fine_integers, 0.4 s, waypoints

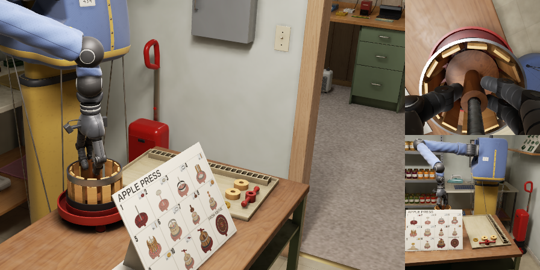R 639 -448 177, -2 3 -100, -96 28 2, 27, tips 0 -25 176, 15 22 177, -15 27 178. Camera 1909 -1495 948, -58 72 -37, 77 64 5
63938,-44815,17746,-18819,25081,549,2681,0,-2492,17597,1517,2152,17724,-1517,2727,17824

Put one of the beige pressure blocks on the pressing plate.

63957,-41108,22105,-18744,25159,389,5741,0,-4067,17602,1517,3894,17830,-1517,4004,17820
